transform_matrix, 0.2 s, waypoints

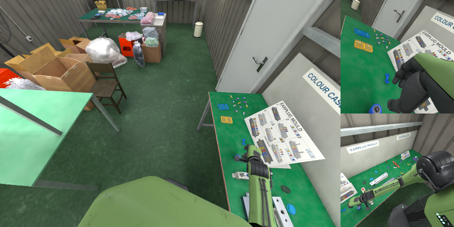R 491 -317 120, 23 -6 -97, 93 -27 24, 33, tips 15 23 124, 24 71 125, 6 71 125, -10 40 66. Base. Camera 116 28 832, 54 23 -81, 39 -92 0
matrix: 0.273 0.934 0.231 0.491 0.962 -0.265 -0.064 -0.317 0.002 0.240 -0.971 0.120; gripper: 0.033; thumb: 0.015 0.023 0.124; index: 0.024 0.071 0.125; middle: 0.006 0.071 0.125; ring: -0.010 0.040 0.066
base: 0.000 0.000 0.000

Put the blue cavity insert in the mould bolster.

matrix: 0.273 0.934 0.231 0.492 0.962 -0.265 -0.064 -0.317 0.002 0.239 -0.971 0.119; gripper: 0.034; middle: 0.006 0.072 0.125
